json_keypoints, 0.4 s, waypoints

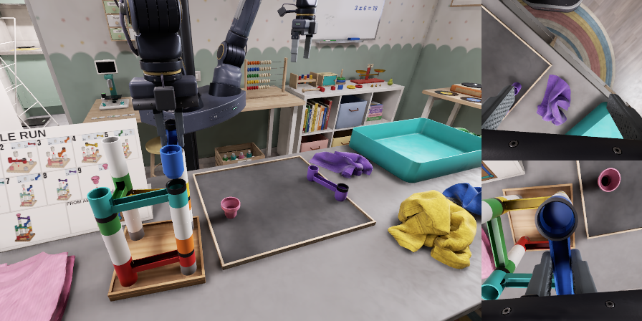R 436 -548 1086, 0 0 -100, 68 73 0, 21. L 431 99 1178, 0 0 -100, 0 100 0, 110. Base. Camera 794 -842 1298, -48 72 -50, 83 56 1
{"right": {"points": [435.7, -548.3, 1206.2, 421.7, -563.2, 1086.2, 449.3, -533.6, 1086.1]}, "left": {"points": [431.2, 98.7, 1298.2, 431.3, 163.9, 1178.3, 431.2, 33.9, 1178.1]}, "base": [0.0, 0.0, 0.000]}

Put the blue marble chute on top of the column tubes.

{"right": {"points": [436.3, -549.5, 1204.7, 424.2, -562.3, 1084.6, 449.0, -536.3, 1084.7]}, "left": {"points": [431.2, 99.0, 1298.2, 431.2, 164.1, 1178.2, 431.2, 34.1, 1178.1]}}
